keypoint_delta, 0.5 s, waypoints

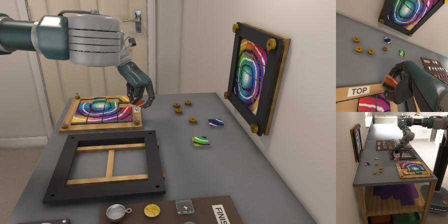R -93 372 802, -8 100 6, 90 10 -42, 43, tips 16 18 124, 23 77 125, 6 76 125, -10 43 56, -22 42 51. Base. Camera 452, 1 46 89, 100 -2 0

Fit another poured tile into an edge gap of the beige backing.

R451501589497498467479498517t501513498i499492499m500493499r500499500l501499501 B500500500
